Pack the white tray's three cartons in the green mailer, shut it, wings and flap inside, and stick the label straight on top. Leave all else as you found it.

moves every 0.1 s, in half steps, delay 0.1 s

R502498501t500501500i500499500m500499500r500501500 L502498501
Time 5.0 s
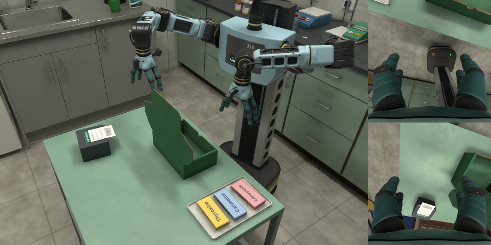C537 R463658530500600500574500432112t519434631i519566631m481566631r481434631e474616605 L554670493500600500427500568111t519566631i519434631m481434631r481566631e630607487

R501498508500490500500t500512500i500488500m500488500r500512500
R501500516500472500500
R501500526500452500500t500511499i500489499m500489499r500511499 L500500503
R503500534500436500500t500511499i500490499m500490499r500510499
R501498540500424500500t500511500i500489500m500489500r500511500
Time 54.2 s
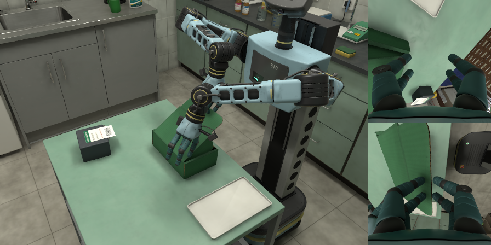C537 R525663493484598490584519551012t518484629i519513629m481512629r481486630e508607570 L495674440466591477451462422069t519543631i519457631m481457631r481543631e591611437

Rt500503500i500496499m500495499r500506499 L406530573476556493500e415544572
Rt500502500i500498500m500496499r500504499 L427524558481544496500
Rt500501500i500501500m500498499r500502499 L449518545487532498500
Rt500499501i500502501m500499500r500501500 L472508526491520499500
Ri500503500m500501500r500499500
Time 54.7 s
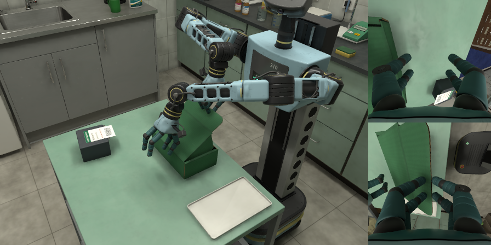C537 R525663493484598490584519552010t518485630i519512629m481512630r481487630e508607570 L477680453464590477425457450069t519543631i519457631m481457631r481543631e573619451

Rt500499500
Rt500499500i500503501m500501500r500498500
Rm500501500
Rt500499500m500502501
Rr500499501
Rt500499500i500501500 L500504503
L499514509501498498500
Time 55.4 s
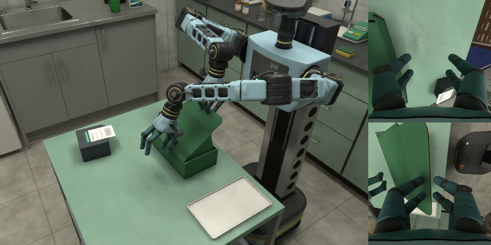C537 R525663493484598490584519552016t518483630i519515631m481514631r481484630e508607570 L476680454463590477423456453069t519543631i519457631m481457631r481543631e572620453

R505510503498500503500 L494526515
R512526511495498507500 L491534520502498497500
R520546517495498511500 L495536524502498497500
R525564520494498513500 L505528521
R528574520494498513500 L510518517501498498500
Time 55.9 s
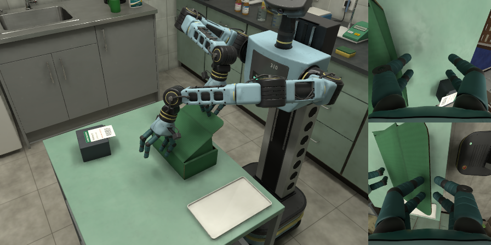C537 R527669494480597487582524552017t518483631i519516631m481515631r481484631e507607571 L475687457465591477423459451069t519543631i519457631m481457631r481543631e569624456

R524576517493498510500e496512492
R522570513494500508500
R516564509497500505500i500502500m500503500r500499500
R513558506498500503500r500499500 L504498501
R508556506t500499501m500503500r500499500
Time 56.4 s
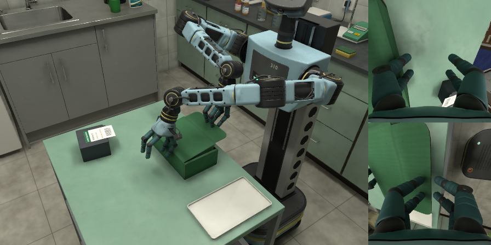C537 R531684497473595483580532551018t518483631i519517631m481516631r481482631e507610569 L476688459466591478423459450069t519543631i519457631m481458631r481543631e569624456

R508554506 Lm500499500
R510554507
R510552507
R508554506501500498500e498520482
R507552505t500501499
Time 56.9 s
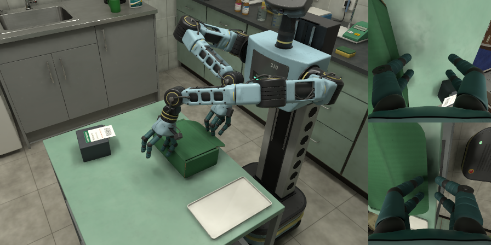C537 R533696498473594482580533551020t518481631i519518631m481518631r481481631e506614565 L476688459466591478423459450069t519543631i519458631m481458631r481543631e569624456

R508548503502500497500r500501500 Lm500498500
R505536503 Li500498500
R503520502
Rt500499501 Lm500497500
Rr500497501
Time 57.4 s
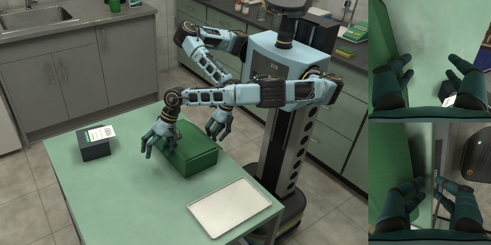C537 R534704499474595483580531551018t518483630i519518631m481518631r481484630e506618562 L476688459466591478423459450069t519543631i519458631m481458631r481543631e569624456

hold
R498500499t500498501r500496501 Lm500497500
R495496497495500507500 Li500497501
R490490493488500516500r500496501 Lm500496500
R487484491483500527500
R485482490479500534500t501497500r500495501 Li500498500
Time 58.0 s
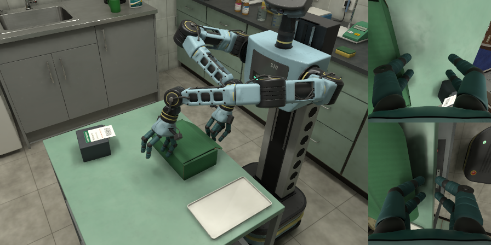C537 R533703499469593479578538550018t518483631i519518631m481518631r481484630e506618561 L476688459466591478423459450069t519543631i519458632m481458631r481543631e569624456

R482478487480500532500t501496501
R479474485483500527500r500493502 Li500496499
R477470484488500521500 Li500495499m500494499
R474468484491502516500t500495501r500493502 Li500494499m500493499
R473468483r500493502 Lm500492499
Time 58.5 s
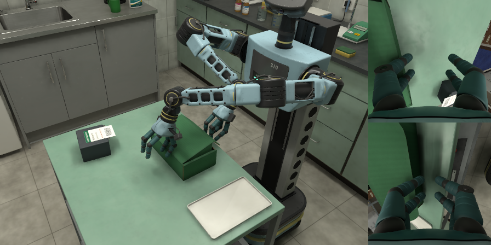C537 R529698496451581468568559544019t519483631i519518631m481518631r481483631e509614558 L476688458466591478423459450067t519543631i519460631m481460631r481543631e569624456

R471470482497502505500 Li500493499
R471468482500500500500t499498500 Lm500492499
R471468482502500494500 Li500493499m500492499
R472470485509500484500
R473472486515500476500
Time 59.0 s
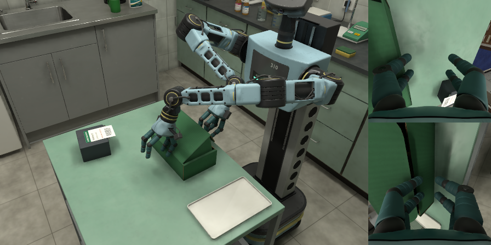C537 R523692492451581468568559543022t518480631i519518631m481518631r481481632e509611561 L476688458466591478423460450069t519543631i519458631m481458631r481543631e569624456

R478478487519500469500t500500501
R485484490521500466500t500501500e490508517 Lm500493500
R492488494524500463500t500501500r500497500
R500492500524500463500
R507496505522500462500t500501499 Li500495500
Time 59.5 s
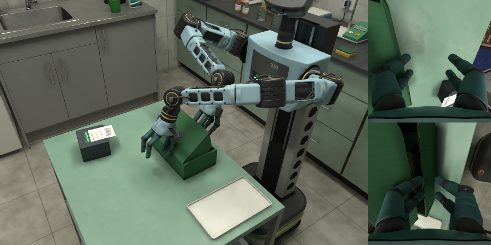C537 R520689490471594482579534551021t518481631i519518631m481518631r481481631e506612566 L476687458466592478423460450070t519543631i519456631m481457631r481543631e569624456

R511500508522500462500
R516506509521500463500t500501500
R517516510523500465500r500499500
R514518508519502469500
R508512506r500501500 Li500496500
